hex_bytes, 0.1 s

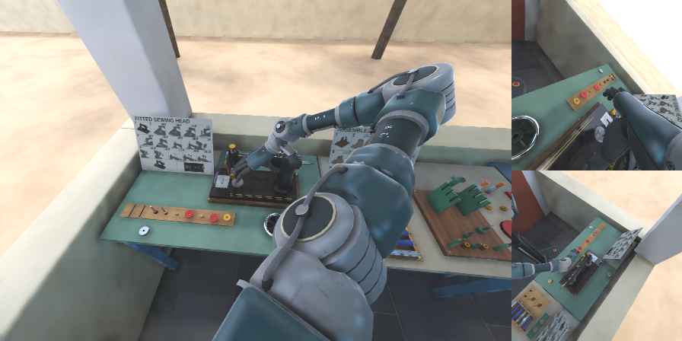R 8 565 435, 0 100 0, -96 0 -27, 96, tips 15 -35 108, 21 129 108, 4 129 109, -12 130 106, -31 124 84. Base. Head -57 50. Camera 796, 0 77 64, 100 0 0

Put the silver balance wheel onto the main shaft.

84F7DF85C8017F691A0008008008008007F480A8007F48078007F380C8017F280B800800800800800
